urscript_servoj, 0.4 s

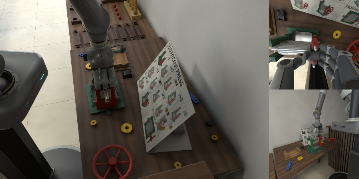R joints -47 22 -8 136 -1 27 96, 342 231 191, 0 -1 -100, 36 -93 1, 31, tips 0 -26 175, 30 26 178, 0 28 179, -30 26 179. Torso joints 883. Base. Camera 532 -427 845, -6 68 -73, 100 9 0
servoj([-0.8201, 0.3766, -0.1378, 2.3698, -0.0117, 0.4754, 1.6711])
rq_move(204)
set_thumb([0.000, -0.026, 0.175])
set_index([0.030, 0.026, 0.178])
set_middle([0.000, 0.028, 0.179])
set_ring([-0.030, 0.026, 0.179])
set_torso([0.883])
set_base([0.000, 0.000, 0.0000])

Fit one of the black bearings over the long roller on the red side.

servoj([-0.8633, 0.2879, -0.1690, 2.3340, -0.0867, 0.6218, 1.6789])
rq_move(181)
set_thumb([0.000, -0.035, 0.176])
set_index([0.030, 0.032, 0.178])
set_middle([0.000, 0.032, 0.178])
set_ring([-0.030, 0.033, 0.178])
set_base([0.000, 0.000, 0.0003])
